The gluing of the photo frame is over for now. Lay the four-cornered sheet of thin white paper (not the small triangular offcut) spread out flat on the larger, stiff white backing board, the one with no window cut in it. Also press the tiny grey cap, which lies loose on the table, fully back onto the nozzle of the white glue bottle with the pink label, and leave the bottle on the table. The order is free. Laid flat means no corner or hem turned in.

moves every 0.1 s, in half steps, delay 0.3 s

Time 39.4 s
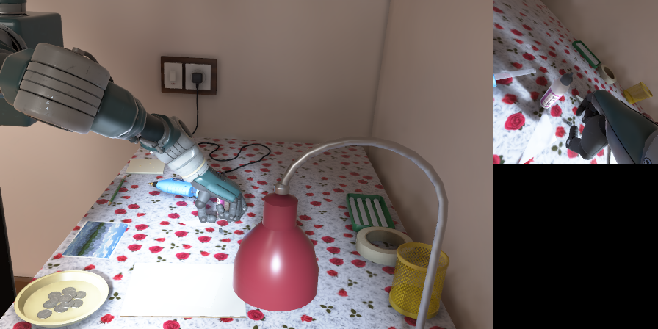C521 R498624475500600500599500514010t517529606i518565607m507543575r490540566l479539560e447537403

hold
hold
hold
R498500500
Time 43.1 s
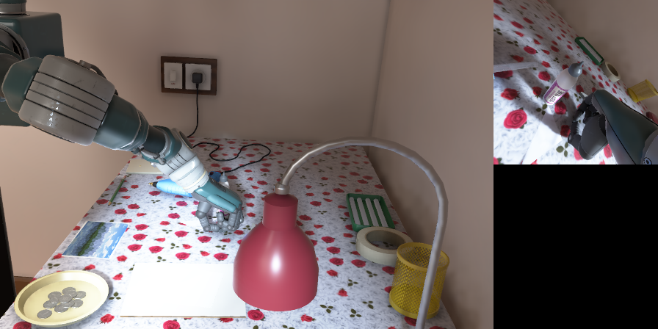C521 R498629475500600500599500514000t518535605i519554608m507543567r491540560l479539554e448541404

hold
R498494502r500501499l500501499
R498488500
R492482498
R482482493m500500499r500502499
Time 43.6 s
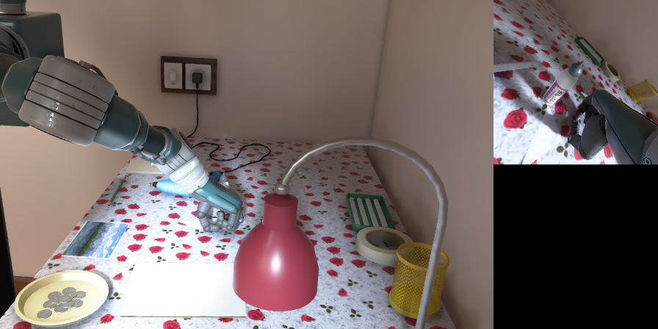C521 R498629475500600500599500514000t518535605i519554608m507544565r490541559l478541553e448541404

R463484485
R447490474
R437498468e446518450
R437508468e442528454
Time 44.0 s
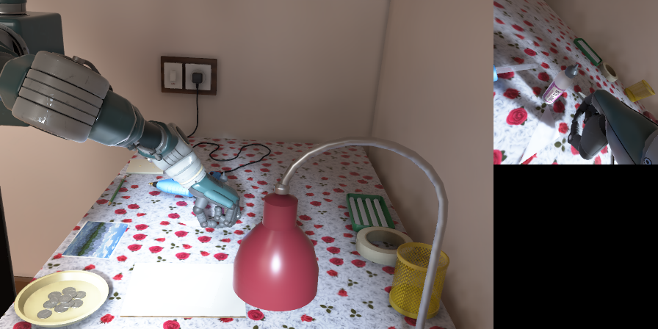C521 R493625473500600500599500514000t518535605i519554608m507544564r490543557l478541552e445539401

R453514478
R472512489
R488510498
hold
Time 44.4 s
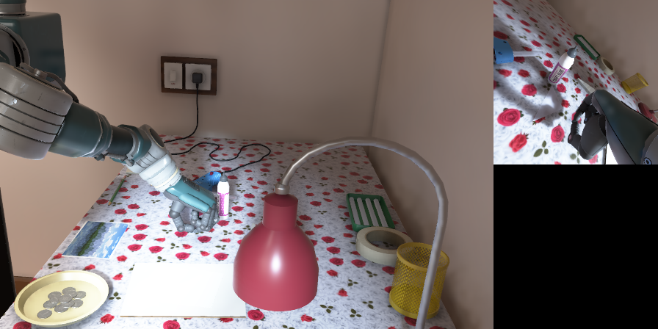C521 R483627467500600500599500514000t518535605i519554608m507544564r490543557l478541552e435543393

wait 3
R500502502
R500506502
R498506502
R498506502
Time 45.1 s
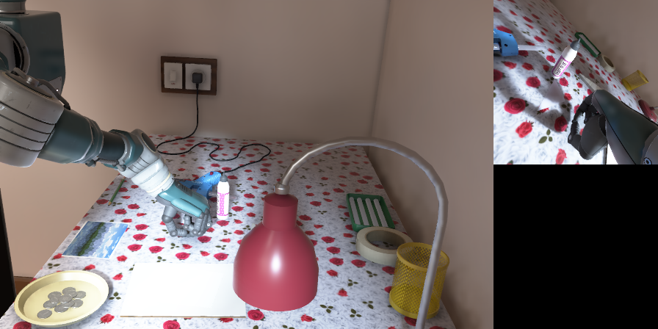C521 R482628467500600500599500514000t518535605i519554608m507544564r490543557l478541552e434544392

R498506502
R498506502
R498498502
hold
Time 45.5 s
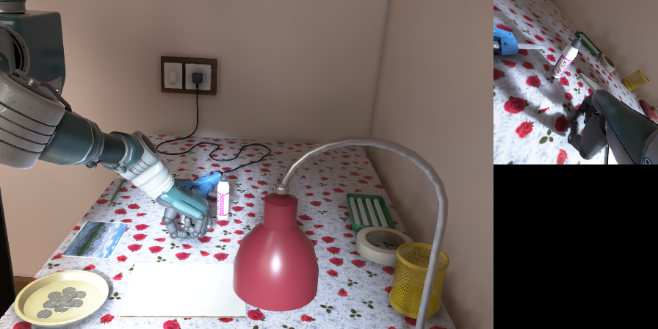C521 R482629467500600500599500514000t518535605i519554607m507544564r490543557l478541552e434544392

hold
hold
hold
hold
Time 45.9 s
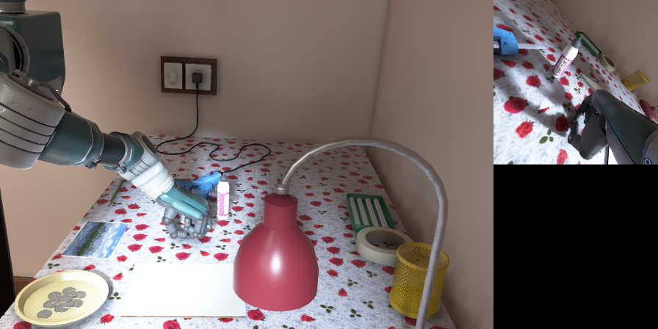C521 R482629467500600500599500514000t518535605i519554608m507544564r490543557l478541552e434544392

Rt500502500i501498499
Rt500501500i500499500
Rt500499500i500501500
Rt500498500i499502500
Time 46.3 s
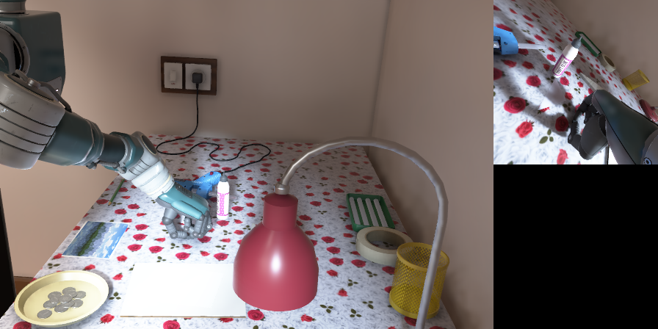C521 R482629467500600500599500514000t518535606i519554608m507544564r490543557l478541552e434544392

Rt500497500i500503499
Rt500497500i500503500
Rt500494500i499508500m500499504r500498503l500498502
Rt500497500m500500506r500499504l500499504
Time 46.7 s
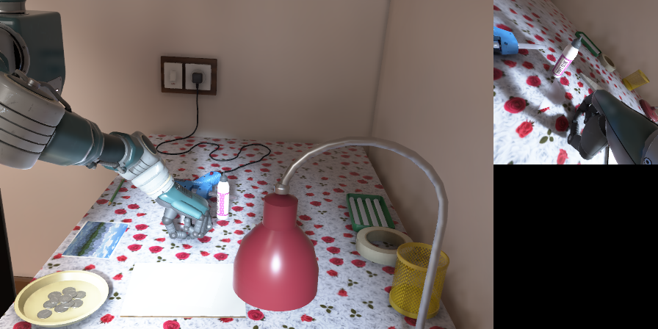C521 R482629467500600500599500514001t518534606i519555608m507544564r490543557l478541552e434544392

Ri499505500m500499507r500500504
Rm499500505r500500504l500500502
Rm499500504r500500502l500500502
Rt500501501r500500502
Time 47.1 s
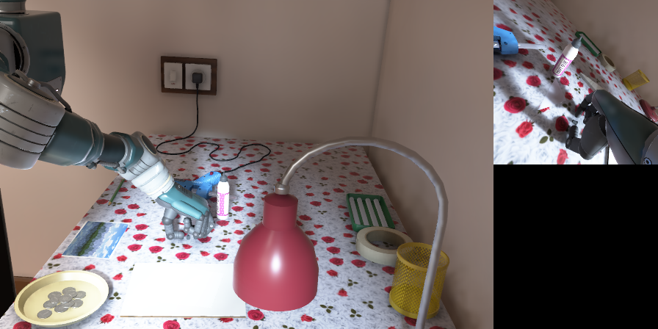C521 R482629467500600500599500514010t518529606i518563608m507544569r490541560l478540555e434544392

Rr500500502l500500502
hold
Rr500499501l501500501
Rr500499501
R498496502l501499501
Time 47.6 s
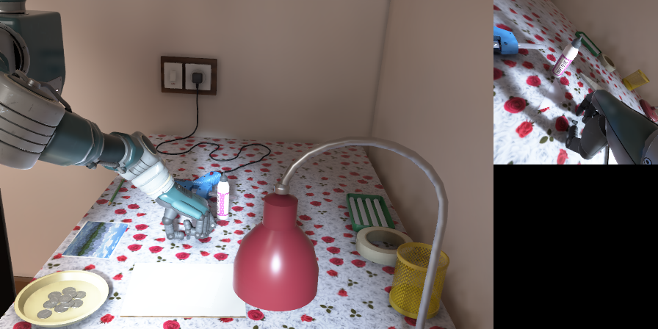C521 R482629467500600500599500514009t518530607i518565608m506543574r490541565l479540559e434544392

R498490502
R500486502496500500500
R500486502486500497500
R500486502476500495500
R498488504466500495500
R498490504462500495500
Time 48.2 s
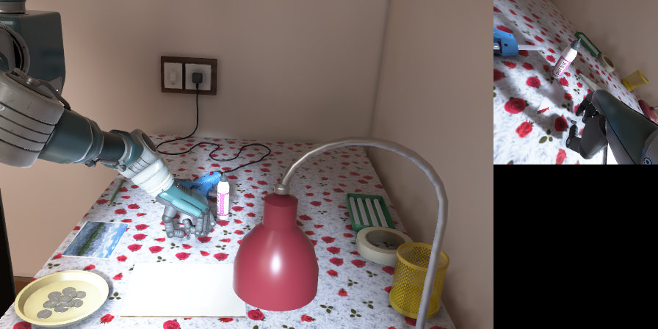C521 R482627466501600496599500514009t518530607i518565608m506543574r490540566l479539559e435543393

R498492504460500494500
R498492502460500494500
R498494502460500494500
R500496504460500494500
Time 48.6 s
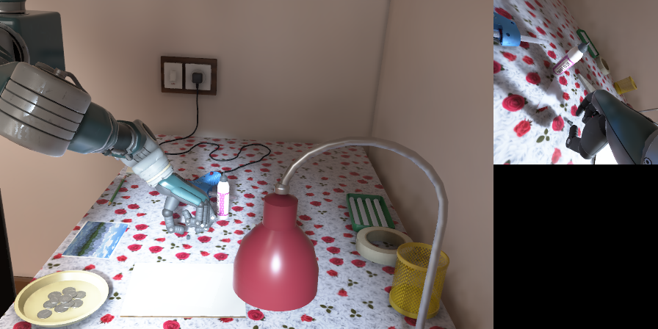C521 R482625466504597475599500514009t518530607i518565608m506543574r490540566l479539559e446542402

R498500504464500495500
R498502504470500495500
R498502502478500495500
R498502502486500497500
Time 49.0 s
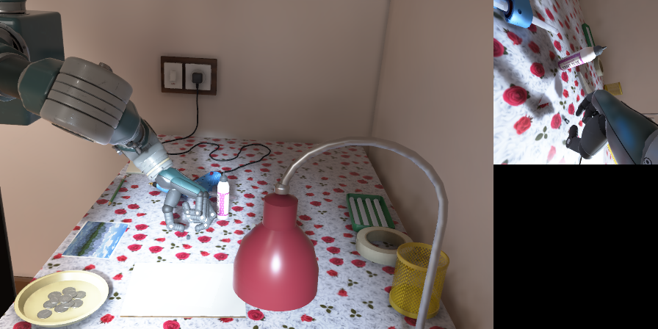C521 R482624465507585448599500514009t518530607i518565608m506543574r490540566l479539559e456542414

hold
hold
hold
hold
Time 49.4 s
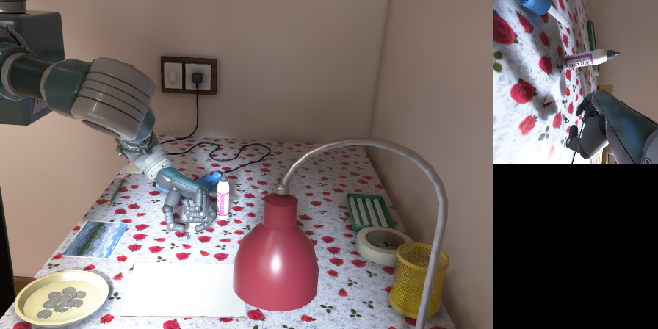C521 R482624465509579439599500514009t518530607i518565608m506543574r490540566l479539559e459544419

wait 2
R498504504500496500500
R498510504
R496512502
R498510502
R498508502
